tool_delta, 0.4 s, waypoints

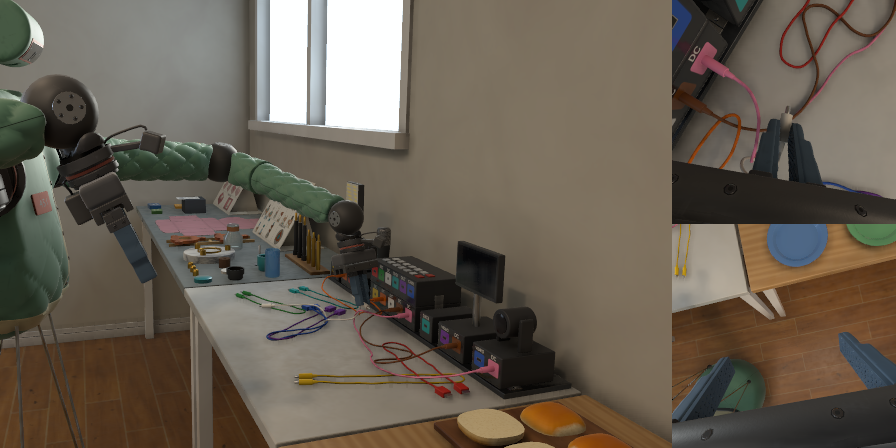R -250 197 837, 39 91 15, 36 0 -93, 110. L 74 460 1575, 21 95 -23, -76 1 -65, 11. Base. Camera 549, 0 17 99, 100 -2 0

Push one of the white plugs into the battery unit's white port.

R500500500 L466469491530514428489 B500500500
